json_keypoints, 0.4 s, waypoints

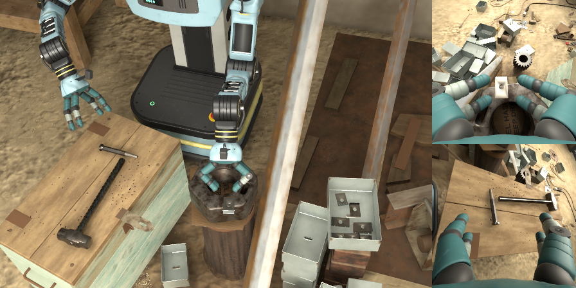R 423 -163 473, 43 55 -72, 90 -15 42, 112, tips 19 -66 131, 19 66 131, -19 66 131, -19 -66 131. L 574 319 483, 69 17 -71, 24 -97 1, 37, tips 19 27 111, 19 -27 111, -19 -27 111, -19 27 111. Camera 1283 630 1647, -57 -26 -78, -32 94 -8
{"right": {"points": [371.4, -228.9, 559.8, 363.6, -153.8, 445.6, 481.6, -173.0, 500.8], "thumb": [18.6, -65.9, 131.1], "index": [18.6, 65.7, 131.2], "middle": [-18.6, 65.8, 131.2], "ring": [-18.6, -65.8, 131.2]}, "left": {"points": [491.6, 298.8, 568.1, 581.0, 291.2, 483.6, 567.1, 346.6, 483.2], "thumb": [18.6, 26.5, 111.0], "index": [18.6, -26.8, 111.2], "middle": [-18.6, -26.6, 110.9], "ring": [-18.6, 26.8, 111.1]}}

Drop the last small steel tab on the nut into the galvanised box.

{"right": {"points": [371.4, -229.0, 559.7, 363.5, -153.9, 445.5, 481.6, -173.0, 500.7], "thumb": [18.6, -65.8, 131.2], "middle": [-18.6, 65.7, 131.2], "ring": [-18.6, -65.7, 131.2]}, "left": {"points": [504.8, 306.0, 564.4, 596.8, 300.9, 482.3, 582.1, 356.2, 482.3], "thumb": [18.6, 26.7, 111.1], "index": [18.6, -26.7, 111.0], "middle": [-18.6, -26.2, 111.5], "ring": [-18.6, 26.9, 111.1]}}
